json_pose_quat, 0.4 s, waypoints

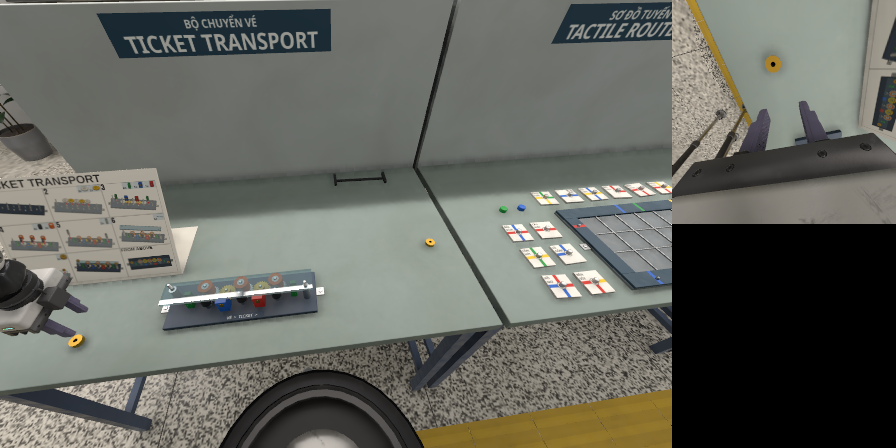R 559 517 924, 4 -1 -100, 100 0 4, 42. Base. Camera 250 -10 1472, 69 -9 -72, -12 -99 0
{"arm": {"position": [0.559, 0.517, 0.924], "rotation": [0.018, 0.708, 0.706, 0.012], "gripper": 0.042}, "base": [0.000, 0.000, 0.000]}

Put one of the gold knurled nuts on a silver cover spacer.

{"arm": {"position": [0.550, 0.569, 0.879], "rotation": [0.004, 0.708, 0.706, 0.003]}}
